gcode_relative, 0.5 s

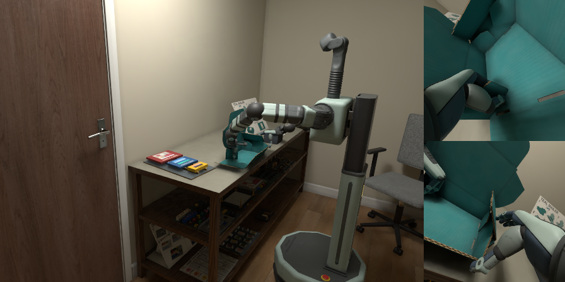R 458 -89 857, 36 22 -91, 93 -18 33, 81, tips 13 -17 99, 19 93 102, 3 96 101, -11 97 98. L 557 120 794, 1 -1 -100, -37 93 -2, 0, tips 16 -27 103, 18 -37 104, 4 -35 103, -9 -33 100. Base. Camera -232 1632 1413, 51 -81 -29, -84 -54 2

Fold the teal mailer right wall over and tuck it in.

T1 G91 G1 X30.5 Y11.8 Z1.9 A-0.7 B1.7 C-0.7 S80.6
T1 M100 (index) -0.6 3.0 -1.3
